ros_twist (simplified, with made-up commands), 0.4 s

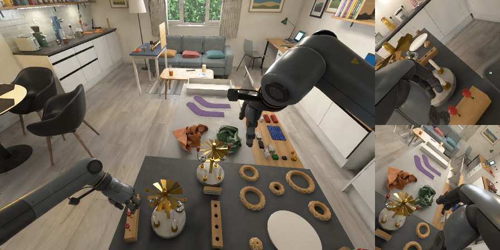R 539 -91 484, 0 0 -100, 100 0 0, 96, tips 17 -13 122, 29 106 123, 6 107 125, -18 107 121. L 406 302 133, 0 -5 -100, 1 100 -5, 34, tips 16 -21 123, 26 -72 125, 6 -72 125, -13 -40 67. Base. Camera 136 15 791, 78 14 -62, 17 -98 0

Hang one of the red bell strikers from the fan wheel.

right_twist: {linear: {x: 0.000, y: 0.000, z: 0.000}, angular: {x: 0.00, y: 0.00, z: 0.00}}
right_gripper: {position: 0.096}
right_thumb: {thumb_x: 0.000, thumb_y: 0.000, thumb_z: 0.000}
right_index: {index_x: 0.000, index_y: 0.000, index_z: 0.000}
right_middle: {middle_x: 0.000, middle_y: 0.000, middle_z: 0.000}
right_ring: {ring_x: 0.000, ring_y: 0.000, ring_z: 0.000}
left_twist: {linear: {x: -0.003, y: 0.002, z: -0.026}, angular: {x: 0.00, y: 0.00, z: 0.00}}
left_gripper: {position: 0.032}
left_thumb: {thumb_x: 0.002, thumb_y: -0.006, thumb_z: 0.000}
left_index: {index_x: 0.000, index_y: 0.003, index_z: 0.000}
left_middle: {middle_x: 0.000, middle_y: 0.005, middle_z: -0.002}
left_ring: {ring_x: 0.000, ring_y: 0.000, ring_z: 0.000}
cmd_vel: {linear: {x: 0.000, y: 0.000}, angular: {z: 0.000}}
